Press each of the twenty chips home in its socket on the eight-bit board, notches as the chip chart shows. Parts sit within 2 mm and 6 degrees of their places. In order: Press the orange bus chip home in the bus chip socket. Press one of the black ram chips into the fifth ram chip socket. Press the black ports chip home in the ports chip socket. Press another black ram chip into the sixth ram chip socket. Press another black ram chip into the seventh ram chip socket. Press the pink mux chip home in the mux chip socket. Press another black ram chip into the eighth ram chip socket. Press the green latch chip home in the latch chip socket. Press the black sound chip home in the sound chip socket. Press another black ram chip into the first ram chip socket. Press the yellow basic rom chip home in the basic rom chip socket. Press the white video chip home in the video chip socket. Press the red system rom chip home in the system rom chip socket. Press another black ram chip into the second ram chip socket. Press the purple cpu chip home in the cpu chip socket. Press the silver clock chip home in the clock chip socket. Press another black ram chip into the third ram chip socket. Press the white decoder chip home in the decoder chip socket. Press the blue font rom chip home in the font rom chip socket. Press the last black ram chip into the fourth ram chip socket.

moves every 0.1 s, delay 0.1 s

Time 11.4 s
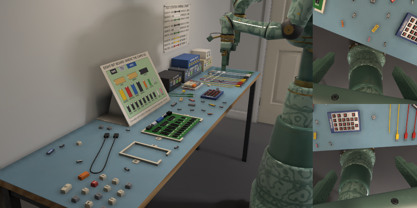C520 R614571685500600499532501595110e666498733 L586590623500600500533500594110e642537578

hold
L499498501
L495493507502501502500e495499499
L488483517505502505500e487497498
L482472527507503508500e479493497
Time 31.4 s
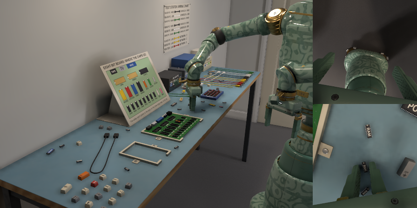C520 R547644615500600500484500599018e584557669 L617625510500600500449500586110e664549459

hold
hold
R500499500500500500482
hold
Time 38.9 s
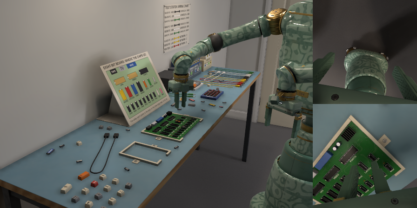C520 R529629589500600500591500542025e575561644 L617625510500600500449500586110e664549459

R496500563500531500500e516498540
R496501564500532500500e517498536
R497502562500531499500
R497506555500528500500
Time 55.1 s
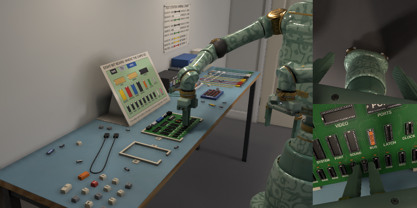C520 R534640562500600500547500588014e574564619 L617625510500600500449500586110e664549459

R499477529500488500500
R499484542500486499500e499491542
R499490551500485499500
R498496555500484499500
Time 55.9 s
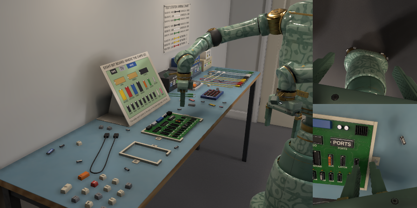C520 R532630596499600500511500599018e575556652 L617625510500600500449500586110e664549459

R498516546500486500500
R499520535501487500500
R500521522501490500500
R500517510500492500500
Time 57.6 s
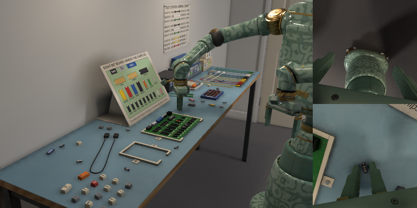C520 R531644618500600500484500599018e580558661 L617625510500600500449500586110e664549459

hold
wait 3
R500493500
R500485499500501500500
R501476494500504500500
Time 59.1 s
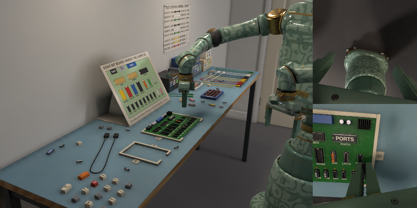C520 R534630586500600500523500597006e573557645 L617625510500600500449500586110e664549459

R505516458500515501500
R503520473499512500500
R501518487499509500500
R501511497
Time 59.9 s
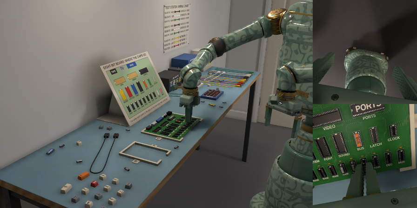C520 R537639567500600500548500588006e574565626 L617625510500600500449500586110e664549459

hold
R500501500
R500504500
R500505500
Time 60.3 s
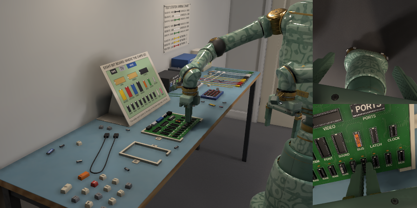C520 R537639567500600500548500588006e574565626 L617625510500600500449500586110e664549459

R500504500
R501503500
R501503500
hold
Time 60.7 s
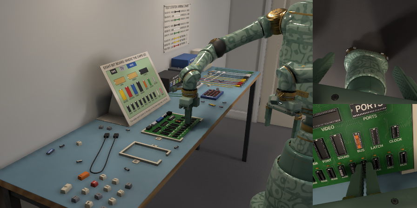C520 R537641567500600500548500588006e575566625 L617625510500600500449500586110e664549459

hold
hold
R500504500
R500507500
R500511500
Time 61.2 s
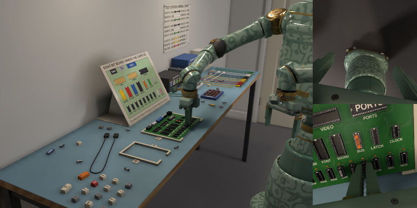C520 R537642567500600500548500588006e575566625 L617625510500600500449500586110e664549459

R500514501
R500515501
hold
hold
R500507501
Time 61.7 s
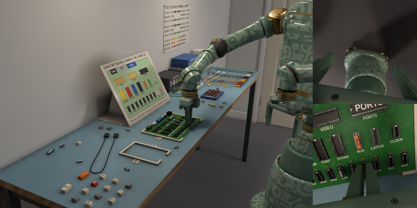C520 R537642567500600500548500588006e575566624 L618625510500600500449500586110e664549459

R501501501500499500510
R501500500500499500508
hold
hold
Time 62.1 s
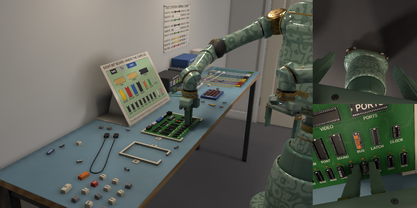C520 R537642567500600500547500588014e575566625 L617625510500600500449500586110e664550459

R500498500
R500493500
R501485501
R506478507
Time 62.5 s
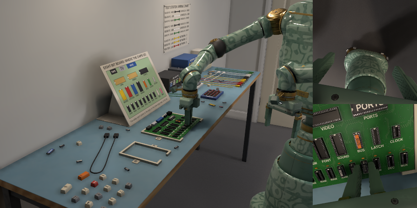C520 R537641567500600500547500588014e574566625 L617625510500600500449500586110e664549459

R512474515500500500504
R522477527
R532484538500499499500
R539492545e513496556
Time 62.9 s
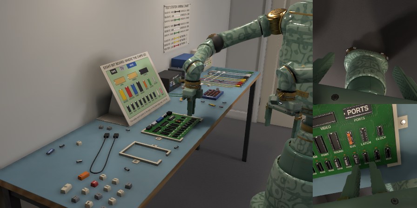C520 R541631572499600500547501588018e573561636 L617625510500600500449500586110e664549459

R542497548500499499500
R543500549
R542500549501499500500
R542501550501499499500
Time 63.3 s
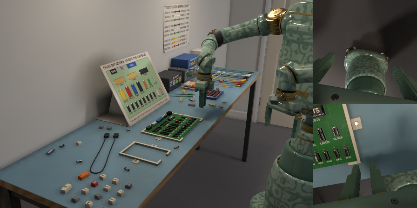C520 R558629592500600499546501589018e579558659 L617625510500600500449500586110e664549459

R543501550500499499500
R543504550500499499500
R542508548
R536515541500498499500
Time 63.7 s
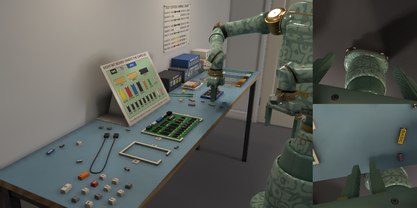C520 R574630612499600500544501590018e591550679 L617625510500600500449500586110e664549459

R528520532
R517522520
R508519510
R503512503
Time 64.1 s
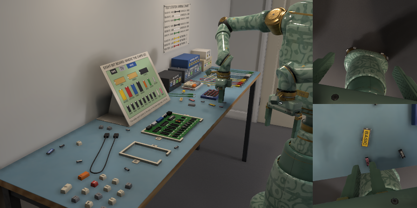C520 R586637626500600500543500590018e598545687 L617625510500600500449500586110e664549459

hold
hold
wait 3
R500500499
hold
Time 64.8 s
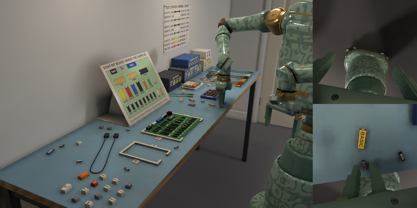C520 R587641627500600500543500590018e598546687 L617625510500600500449500586110e664549459

hold
hold
R500504500
R500508500
R501509500
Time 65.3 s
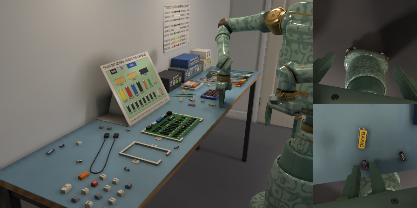C520 R586641627500600500543500590018e598546687 L617625510500600500449500586110e664549459

R501506500
R501503500
hold
hold
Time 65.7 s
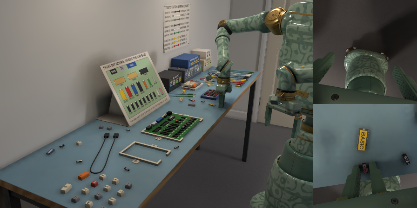C520 R586644627500600500543500590018e597548686 L617625510500600500449500586110e664549459

R500499500501500500482
hold
hold
hold
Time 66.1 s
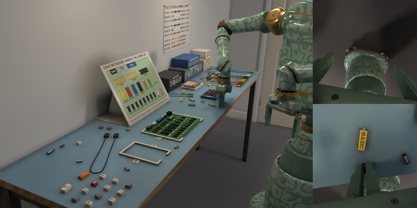C520 R586644627500600500543499590006e597548686 L617625510500600500449500586110e664549459

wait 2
R500493500
R500486500499502500500
R498481499499511500500
R494479498500523500500
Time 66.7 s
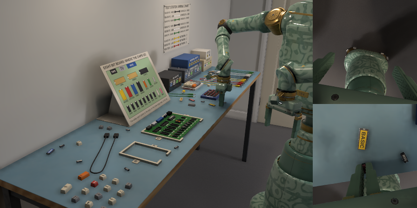C520 R586641627500600500544500590006e598547686 L617625510500600500449500586110e664549459

R485478495500536500500
R476480491500545501500
R470485487500549501500
R467489484500550500500
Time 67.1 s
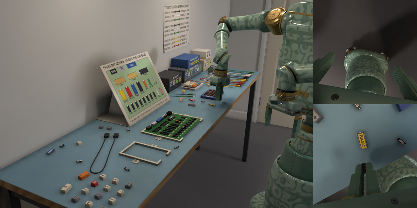C520 R581633625500600500580500560006e598544687 L617625510500600500449500586110e664549459

R467493480500550500500
R468496477500549501500
R470498475500550501500e482517477
R471499473500551501500
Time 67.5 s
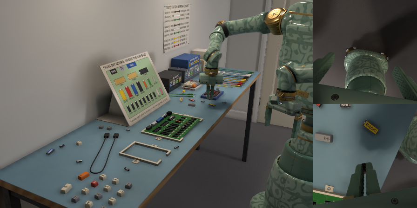C520 R567630616501600500600499493006e592551680 L617625510500600500449500586110e664549459

R473500471500550501500
R475500469500549501500
R477501467500550501500
R480503466500550501500
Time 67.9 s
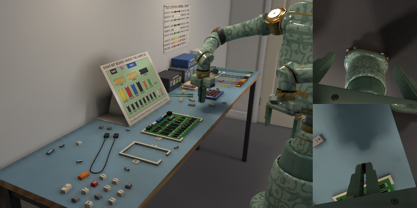C520 R556630604501600500570500428006e585558668 L617625510500600500449500586110e664549459

R482506465500550501500
R484508466500549501500
R488512471500546501500
R492515478500541501500e497512475
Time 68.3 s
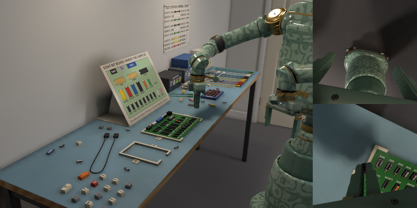C520 R548632590501600500505500400006e580567654 L617625510500600500449500586110e664549459

R495515487500533501500e498507485
R498512494500525501500e498502492
R500507498500514501500e499500498
hold
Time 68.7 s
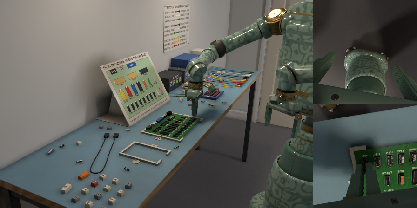C520 R546638583501600500457501410006e580571646 L617625510500600500449500586110e664550459

hold
R501500501500500500500
hold
R500500500
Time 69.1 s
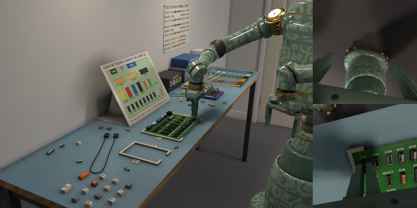C520 R546639583500600500453500412006e579570646 L617625510500600500449500586110e664550459

R499502500
R499504501
R500505501
R501504500
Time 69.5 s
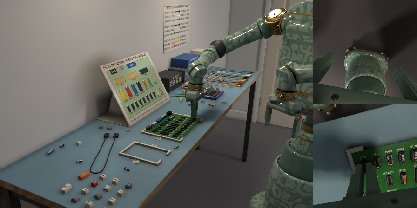C520 R545640583500600500453500412006e580571645 L617625510500600500449500586110e664550459

R501503500
R500503500
hold
hold
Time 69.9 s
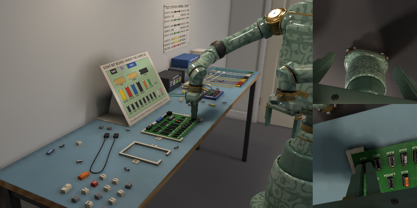C520 R545641583500600500453500412006e580572645 L617625510500600500449500586110e664550459

hold
R500503500
R500507500
R500511501
R500514501
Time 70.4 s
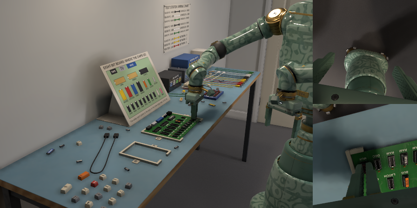C520 R545642583500600500453500412006e580572645 L617625510500600500449500586110e664549459

R500515501
hold
hold
R500507501
R500502501500500500510
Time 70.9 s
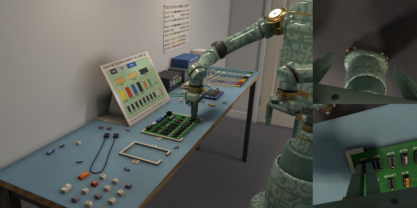C520 R545642583500600500453500412006e580572645 L618625510500600500449500586110e664550459

R500501500500500500508
R500500500
hold
R501497500
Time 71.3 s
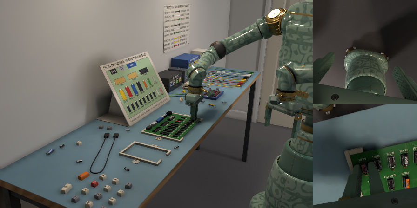C520 R545642583500600500453500412014e580572645 L617625510500600500449500586110e664550459

R501493500
R501486502
R503478509500499500500
R506473518500498500504
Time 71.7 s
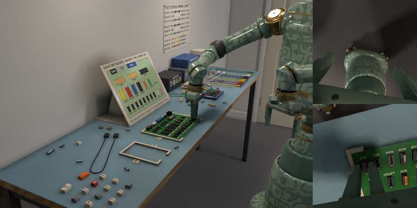C520 R545639583500600500453500412014e580571646 L617625510500600500449500586110e664550459

R511477534500496500500
R516484548500495499500
R520492558500494499500
R521497561500494499500
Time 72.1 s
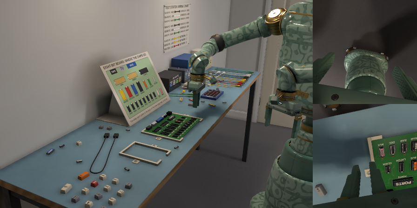C520 R549630596499600500457500410018e582564660 L617625510500600500449500586110e664550459

R521499562500494499500
R521500563500494500500
R521503563500494500500
R521507561501494499500
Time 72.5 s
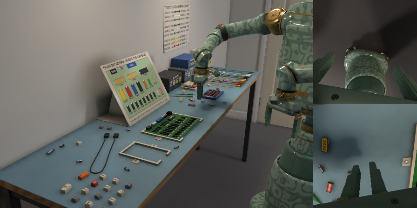C520 R557630622499600500465499406018e593552681 L617625510500600500449500586110e664550459

R518514552501495499500
R514520541500495500500
R508522526500496500500
R504519513500497500500
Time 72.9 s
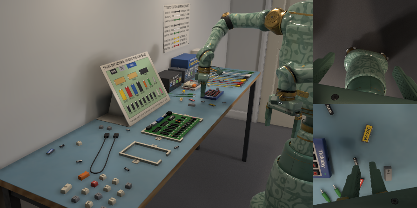C520 R564635644500600500473500404018e601538690 L617625510500600500449500586110e664550459

R502512504
hold
hold
hold
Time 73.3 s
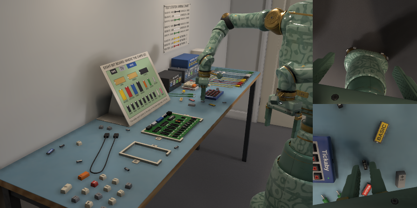C520 R565641647500600500475500403018e601539690 L617625510500600500449500586110e664550459

R499504500
R499509500
R500509500
R500506500
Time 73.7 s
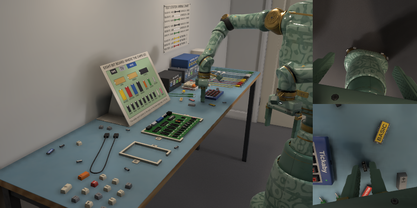C520 R565643647500600500475500403018e601541690 L617625510500600500449500586110e664550459

R500503500
hold
hold
R501500500500500500482
hold
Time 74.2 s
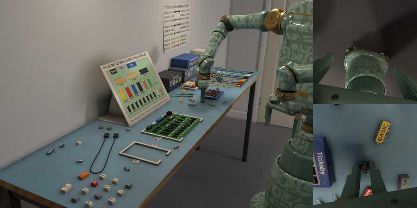C520 R565644647500600500475500403018e601542689 L617625510500600500449500586110e664550459

R500499500
hold
hold
hold
R501493500
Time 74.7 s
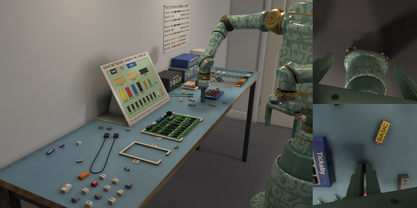C520 R565644647500600500475500403006e601542689 L617625510500600500449500586110e664550459

R500486499500498500500
R499479496500490500500
R497475490500480500500
R493476479500468500500
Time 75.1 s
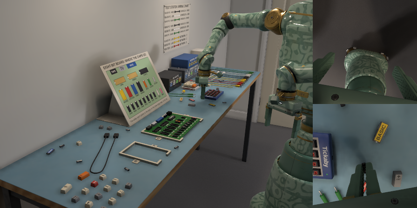C520 R564638646500600500485500401006e601539690 L617625510500600500449500586110e664550459

R489480468500459499500
R485486459500455499500
R483491455500454500500
R483495453500454500500
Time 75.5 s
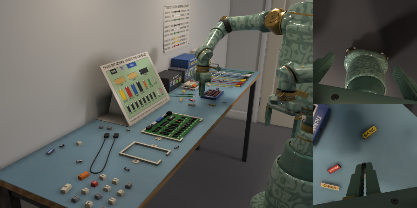C520 R560630632500600500542500409006e598544688 L617625510500600500449500586110e664550459

R484497453500455500500e476526470
R484499453500455500500
R483499453500454500500
R483500453500454500500
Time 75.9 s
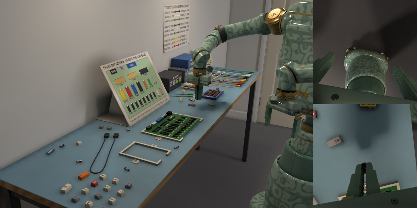C520 R553629612501600500588500453006e589555675 L617625510500600500449500586110e664549459

R483500453500454501500
R484500454500455500500
R484500454500455500500
R484503454499455500500
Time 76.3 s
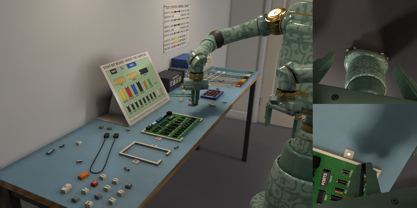C520 R546630593501600501598499517006e579560658 L617625510500600500449500586110e664549459

R484507455499455500500
R486512462499458500500
R489515471500463501500
R494517482500469501500
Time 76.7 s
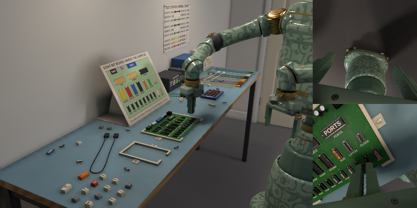C520 R540634575501600500570499571006e574561639 L617625510500600500449500586110e664549459

R498515492500477500500
R500509498499487500500
R500503500
hold
